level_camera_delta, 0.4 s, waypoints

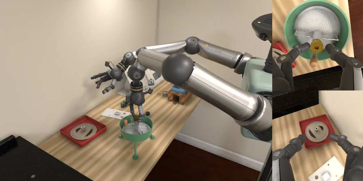R -195 533 1030, -67 58 -47, -59 -4 80, 50, tips 0 -35 145, 23 102 129, 0 33 146, -23 103 129. L -3 594 846, -1 100 -1, 52 0 -86, 32, tips 0 26 145, 23 -102 129, 0 -24 147, -23 -103 129. Camera 771, 0 47 88, 100 1 0

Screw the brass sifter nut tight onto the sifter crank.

R500500500500500500501t500500500i500499500m500500500r500499500 L500500500500500500490t500492500i500501500m500502499r500499499
